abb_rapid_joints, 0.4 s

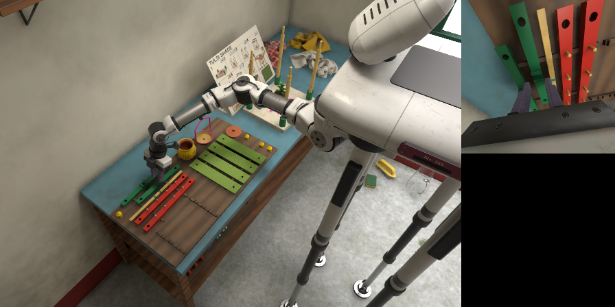R joints 14 86 -106 76 -83 60 152, 788 293 70, 1 26 -97, -100 4 0, 29. Torso joints 685. Base. Camera 53 775 1189, 38 -52 -76, -81 -59 -1
MoveAbsJ [14.3,85.5,-105.8,76.0,-82.9,60.1,151.5], vmax, fine, tool0;
g_MoveTo 29.0;
Set_torso [685.4];
Set_base [0.0,0.0,0.0];

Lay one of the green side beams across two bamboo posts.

MoveAbsJ [13.5,83.1,-107.3,74.1,-84.2,58.1,150.7], vmax, fine, tool0;
Set_base [-0.2,-0.2,0.0];
